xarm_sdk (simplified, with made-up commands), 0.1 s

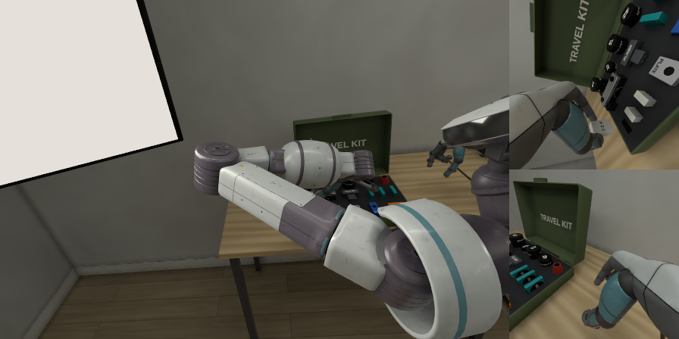R 656 -331 926, -5 44 -90, 99 13 1, 40, tips 22 16 153, 21 99 155, 9 54 93. L 619 209 949, 14 64 -76, -98 21 -1, 16, tips 21 -31 153, 23 -79 155, 8 -55 79. Base. Camera -223 477 1601, 86 -6 -51, -15 -98 -14
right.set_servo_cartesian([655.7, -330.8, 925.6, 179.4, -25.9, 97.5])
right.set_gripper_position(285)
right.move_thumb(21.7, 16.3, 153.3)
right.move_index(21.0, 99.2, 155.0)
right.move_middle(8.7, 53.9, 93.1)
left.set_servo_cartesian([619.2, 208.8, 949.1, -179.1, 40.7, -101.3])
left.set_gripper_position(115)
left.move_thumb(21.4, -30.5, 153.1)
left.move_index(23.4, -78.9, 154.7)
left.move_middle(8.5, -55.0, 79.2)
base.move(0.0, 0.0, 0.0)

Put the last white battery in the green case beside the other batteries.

right.set_servo_cartesian([655.6, -330.1, 926.0, 179.3, -26.1, 97.5])
right.set_gripper_position(284)
right.move_thumb(21.7, 16.1, 153.3)
right.move_index(21.5, 99.8, 155.0)
right.move_middle(8.7, 54.0, 92.4)
left.set_servo_cartesian([613.4, 203.3, 925.0, -180.1, 44.5, -100.8])
left.set_gripper_position(8)
left.move_thumb(23.3, -49.9, 148.0)
left.move_index(26.2, -60.9, 149.1)
left.move_middle(8.4, -54.2, 79.9)
base.move(-0.1, -0.1, 0.0)
